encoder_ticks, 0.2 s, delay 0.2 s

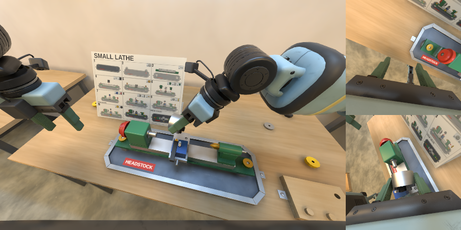R joints 120 38 -79 121 99 -64 23, 420 -14 176, 5 59 -81, 88 -41 -24, 54. L joints 139 65 -90 123 108 -101 -120, 397 298 192, 1 0 -100, 1 -100 0, 69. Torso joints 398. Base. Head 0 46. Camera 198 0 442, 69 0 -72, 0 -100 0
3414,2480,1150,3421,3175,1325,2307,54,3631,2792,1025,3452,3277,898,685,69,398,0,0,2048,2048,2575

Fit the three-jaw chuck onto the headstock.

3435,2400,1132,3450,3069,1323,2251,44,3631,2792,1026,3453,3278,898,686,69,398,0,0,2048,2048,2575
